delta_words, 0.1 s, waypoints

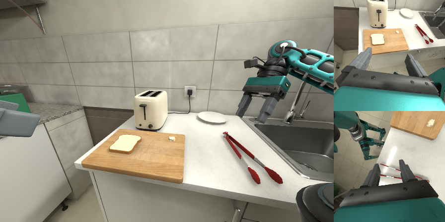R 263 135 325, -42 86 -27, -39 10 92, 54. L -221 61 146, 40 56 73, 88 0 -48, 94. Camera 326, 0 35 94, 100 0 0

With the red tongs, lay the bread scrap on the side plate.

R right 5 down 10 away 5 tipaway 2 ccw 9 tipright 2 L right 0
